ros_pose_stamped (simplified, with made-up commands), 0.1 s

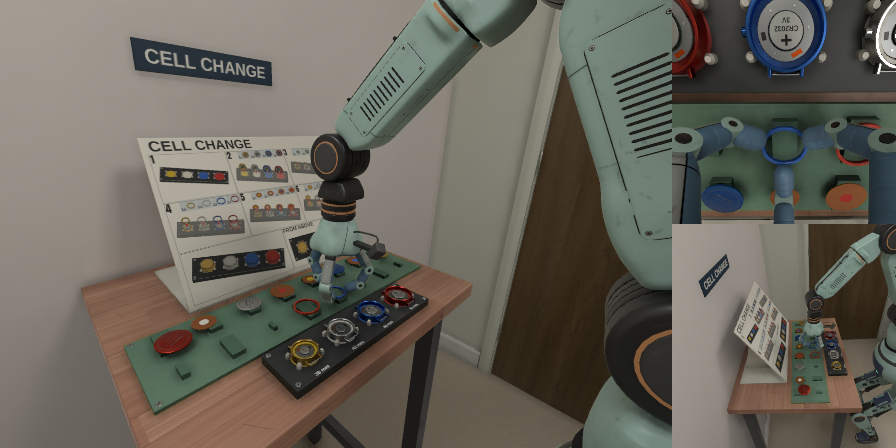R 384 35 875, 1 0 -100, 51 86 1, 35, tips 0 -25 132, 22 13 132, -22 13 132. Base. Camera 27 396 1179, 67 -67 -31, -70 -71 3
pose: {position: {x: 0.3836, y: 0.0347, z: 0.8753}, orientation: {x: 0.262, y: 0.965, z: 0.003, w: 0.003}}
gripper: {position: 0.0349}
thumb: {thumb_x: 0.0000, thumb_y: -0.0254, thumb_z: 0.1318}
index: {index_x: 0.0222, index_y: 0.0129, index_z: 0.1321}
middle: {middle_x: -0.0220, middle_y: 0.0126, middle_z: 0.1320}
base: {forward: 0.0000, left: 0.0000, turn_left: 0.000}

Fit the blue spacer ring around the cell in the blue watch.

pose: {position: {x: 0.3817, y: 0.0351, z: 0.8843}, orientation: {x: 0.262, y: 0.965, z: 0.003, w: 0.003}}
gripper: {position: 0.0320}
thumb: {thumb_x: 0.0000, thumb_y: -0.0246, thumb_z: 0.1314}
index: {index_x: 0.0204, index_y: 0.0122, index_z: 0.1314}
middle: {middle_x: -0.0202, middle_y: 0.0120, middle_z: 0.1314}
base: {forward: -0.0002, left: -0.0001, turn_left: 0.000}
